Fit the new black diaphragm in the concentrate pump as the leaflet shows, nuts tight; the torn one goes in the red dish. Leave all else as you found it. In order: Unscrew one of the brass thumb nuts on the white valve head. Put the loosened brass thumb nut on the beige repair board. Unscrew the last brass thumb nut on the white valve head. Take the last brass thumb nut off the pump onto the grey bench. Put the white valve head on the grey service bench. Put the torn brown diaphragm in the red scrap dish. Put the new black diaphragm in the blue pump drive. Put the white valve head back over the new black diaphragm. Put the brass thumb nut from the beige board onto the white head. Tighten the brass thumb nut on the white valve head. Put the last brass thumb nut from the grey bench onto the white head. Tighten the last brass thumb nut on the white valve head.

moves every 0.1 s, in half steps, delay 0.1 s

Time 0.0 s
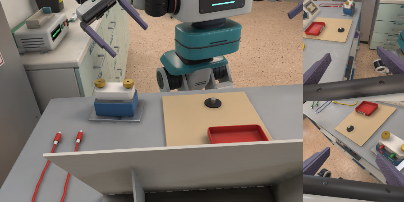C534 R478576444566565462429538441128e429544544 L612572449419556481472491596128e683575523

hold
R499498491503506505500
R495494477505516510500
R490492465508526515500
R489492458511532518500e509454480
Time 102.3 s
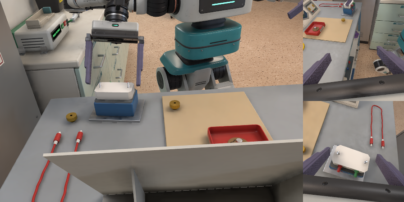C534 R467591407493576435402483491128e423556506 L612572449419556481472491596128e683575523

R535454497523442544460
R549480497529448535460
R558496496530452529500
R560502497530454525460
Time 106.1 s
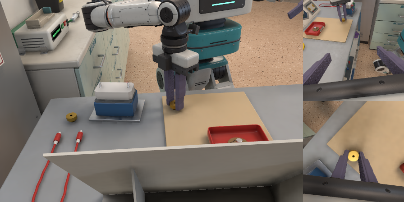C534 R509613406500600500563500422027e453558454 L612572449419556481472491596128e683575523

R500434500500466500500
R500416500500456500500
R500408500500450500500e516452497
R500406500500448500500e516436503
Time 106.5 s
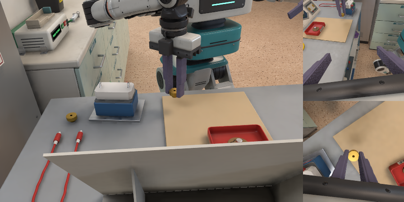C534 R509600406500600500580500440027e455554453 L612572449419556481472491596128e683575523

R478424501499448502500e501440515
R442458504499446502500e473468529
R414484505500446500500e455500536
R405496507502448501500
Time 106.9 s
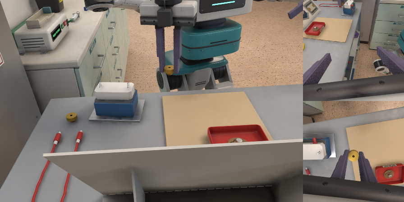C534 R503584406500600499597500477027e454543457 L613572449419556481472491596128e683575523

R408500505502448501500
R410500506499450502500
R427510505499456502500
R461526502499464502500
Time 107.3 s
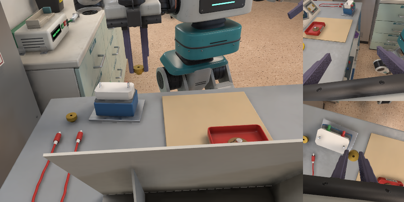C534 R482584407500600500599500516027e444547464 L612572449419556481472491596128e683575523

R487528500499476502500
R498514499500490500500
hold
R500500500500500500500
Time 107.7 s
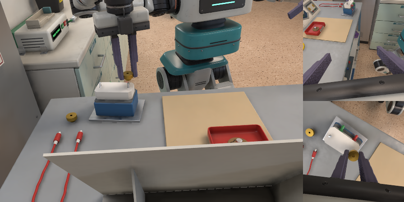C534 R477588408500600500594500535027e441550467 L612572449419556481472491596128e683575523

hold
R500504500
R499510497
R499512497
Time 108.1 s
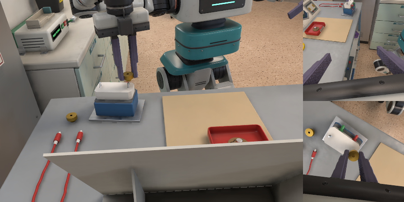C534 R477589407500600500594500535027e441550467 L612572449419556481472491596128e683575523

R498508499
R500506500
R500508500
R500506500
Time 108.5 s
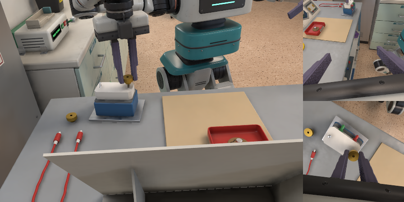C534 R477591407500600500594500535027e441551467 L612572449419556481472491596128e683575523

R500504500
hold
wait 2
R500504500
R500510500
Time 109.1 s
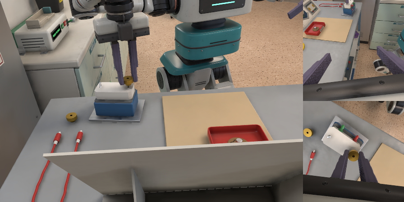C534 R477592407500600500594500535027e440551467 L612572449419556481472491596128e683575523

R500510500
R500508500500508500500
R501504498500546500500
R500504500500586500500e499496502
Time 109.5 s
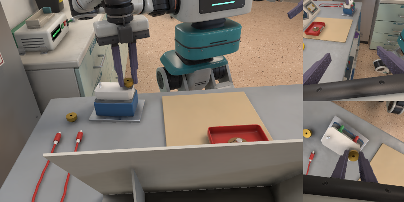C534 R477593407500600500595500532027e440552467 L612572449419556481472491596128e683575523

R500504500500604500500
R503504499500606500500
R503504499500608500500
R503504499500608500500
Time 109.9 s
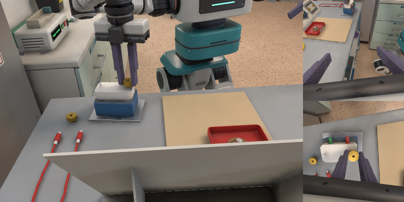C534 R477593407500600500592500462027e440552467 L612572449419556481472491596128e683575523

R501504498500608500500e499494502
R501504498500608500500
R501504498500608500500
R503504499500606500500
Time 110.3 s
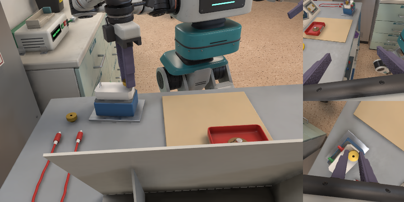C534 R477593407500600500534500406027e440551468 L612572449419556481472491596128e683575523

R501504498500606500500
R501504498500608500500
R501504498500608500500e499494502
R501504498500608500500
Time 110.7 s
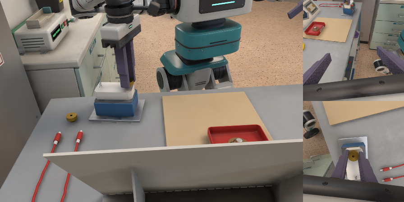C534 R477593407500600500455500411027e440551467 L612572449419556481472491596128e683575523

R501504498500608500500
R501504498500606500500
R501504498500606500500
R501504498500608500500
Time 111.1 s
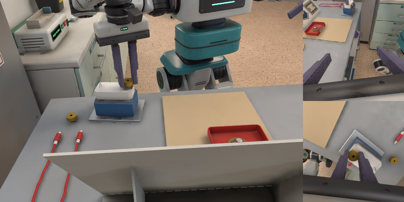C534 R477594407500600500404500472027e440551468 L612572449419556481472491596128e683575523

R501504498500608500500e499494504
R501504498500606500500
R501504498500606500500
R501504498500608500500
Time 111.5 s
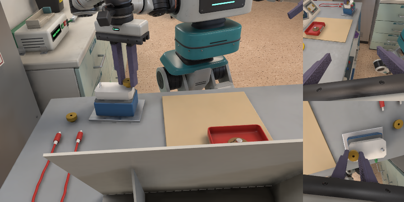C534 R477594407500600500414500551027e440550468 L612572449419556481472491596128e683575523

R501504498500608500500
R501504498500608500500
R501504498500608500500e499494504
R500504500500606500500
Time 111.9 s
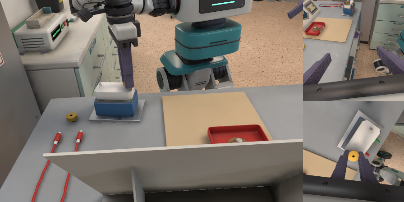C534 R477594407500600500479500598027e440550468 L612572449419556481472491596128e683575523

R500504500500606500500
R500504500500600500500
R501504498500562500500
R501504498500522500500
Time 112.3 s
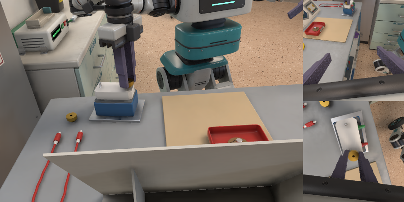C534 R477594407500600500555500583027e440550468 L612572449419556481472491596128e683575523

hold
hold
R501504498500500500515
R501504498500500500509
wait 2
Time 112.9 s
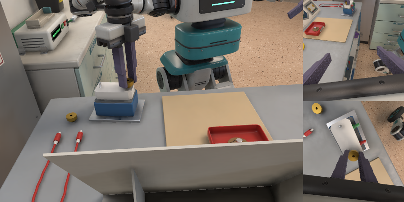C534 R477594407500600500563500577027e440550468 L612572449419556481472491596128e683575523

hold
hold
R499500502500492500500
R499500502500454500500
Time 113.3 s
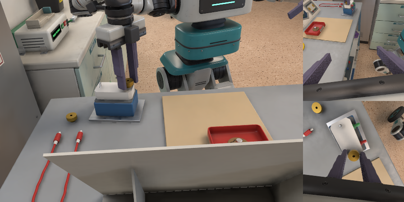C534 R477594407500600500563500577036e440550468 L612572449419556481472491596128e683575523

R500500500500414500500
R500500500500396500500e499496502
R500500500500394500500
R500498500500394500500
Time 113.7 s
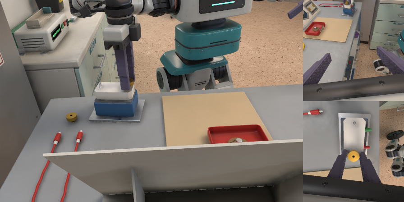C534 R477594407500600500513500599036e440550468 L612572449419556481472491596128e683575523

R500500500500394500500
R500500500500394500500
R500500500500394500500
R500500500500394500500e499498502
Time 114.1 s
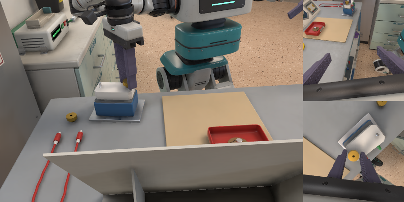C534 R477594407500600500437500577036e440550468 L612572449419556481472491596128e683575523

R500500500500394500500
R500498500500394500500
R500500500500394500500
R501500498500394500500
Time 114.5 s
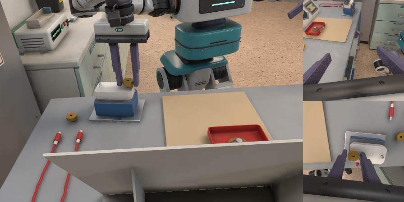C534 R477594407500600500400500507036e440551468 L612572449419556481472491596128e683575523

R500500500500394500500e500498500
R500500500501394498500
R500500500501394498500
R498500499500394500500
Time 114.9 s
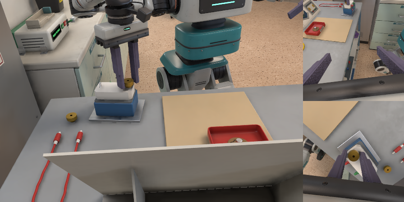C534 R477594407500600500427500432036e440551468 L612572449419556481472491596128e683575523

R500500500500394500500
R500500500500394500500e499496502
R500500500500394500500
R500498500500392500500
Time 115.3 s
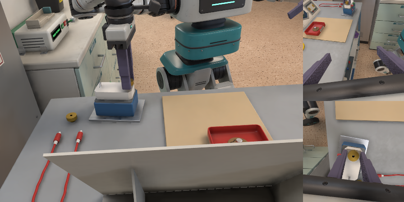C534 R477594407500600500500500400036e440551468 L612572449419556481472491596128e683575523

R500500500500394500500
R500500500500394500500
R500500500500394500500
R500500500500394500500e499496502
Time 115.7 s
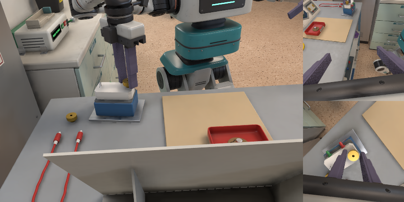C534 R477594407500600500573500432036e440552467 L612572449419556481472491596128e683575523

R500500500500394500500
R500498500500394500500
R500500500499402502500
R500500500499438502500
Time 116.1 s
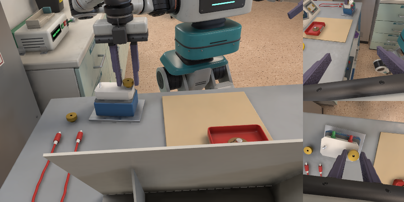C534 R477594407500600500600500507036e440552468 L612572449419556481472491596128e683575523

hold
hold
R500500500500500500485
hold
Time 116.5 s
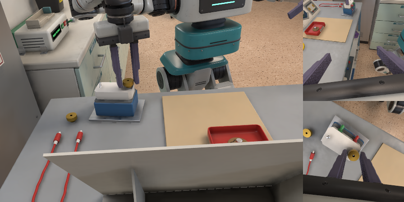C534 R477594407500600500594500534036e440552467 L612572449419556481472491596128e683575523

hold
hold
hold
hold
R500500500500508500500
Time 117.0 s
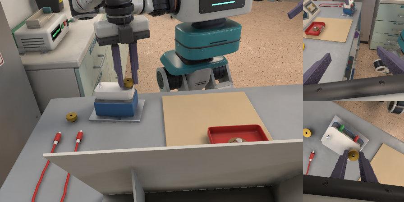C534 R477594407500600500594500534029e440552467 L612572449419556481472491596128e683575523

R500500500500546500500
R500500500500586500490
R500500500500604500500e499494504
R500500500501606498500
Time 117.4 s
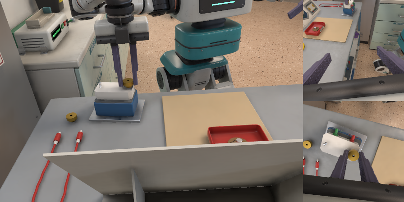C534 R477594407500600500600500500029e440552467 L612572449419556481472491596128e683575523

R500500500500606500500
R500500500500606500500
R500500500500606500500
R500500500500606500500e499496502
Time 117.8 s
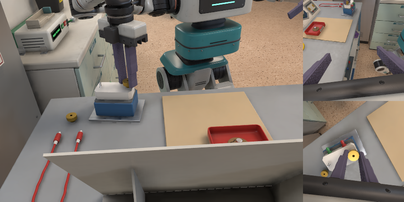C534 R477594407500600500568500427029e440551467 L612572449419556481472491596128e683575523

R500500500498606499500
R500500500500606500500
R500500500500606500500
R500500500498606499500
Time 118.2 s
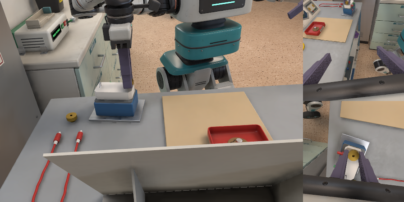C534 R477594407500600500494500400029e440551467 L612572449419556481472491596128e683575523

R500500500500608500500e499494504
R500500500500608500500
R501500498500606500500
R501500498500606500500
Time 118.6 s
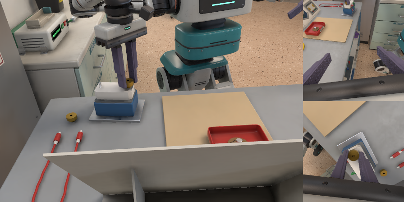C534 R477594407500600500422500437029e440551468 L612572449419556481472491596128e683575523

R500500500499606502500
R500500500500606500500e499494502
R500500500500606500500
R500500500499606502500
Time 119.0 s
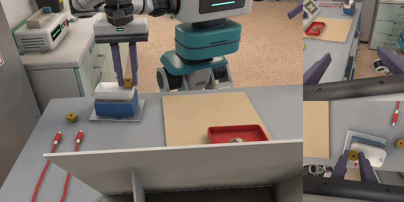C534 R477594407500600500401500513029e440550468 L612572449419556481472491596128e683575523

R500500500500606500500
R500500500500606500500
R500500500500606500500
R500500500500608500500e499492504
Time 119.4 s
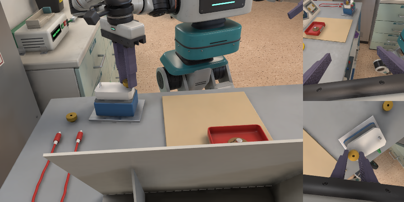C534 R477594407500600500442500581029e440551468 L612572449419556481472491596128e683575523

R500500500500608500500
R500500500500606500500
R500500500500606500500
R500500500500598500500
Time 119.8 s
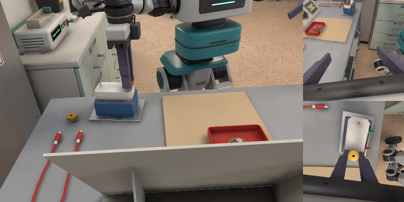C534 R477594407500600500520500598029e440550468 L612572449419556481472491596128e683575523

R500500500500560500500
R500500500500520500500
R500500500500504500500
hold
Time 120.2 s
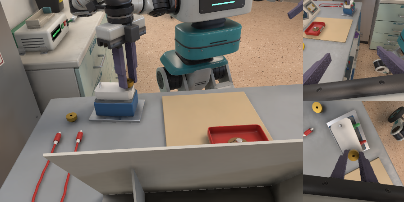C534 R477594407500600500563500578029e440550468 L612572449419556481472491596128e683575523

hold
R500500500500500500514
R500500500500500500507
hold
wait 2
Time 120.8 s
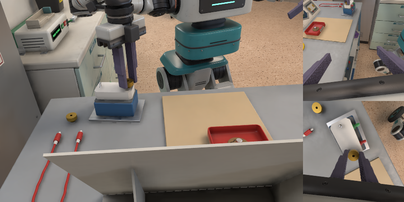C534 R477594407500600500563500578038e440550468 L612572449419556481472491596128e683575523

hold
R500500500500492500500
R500500500500454500500
R500500500500414500500
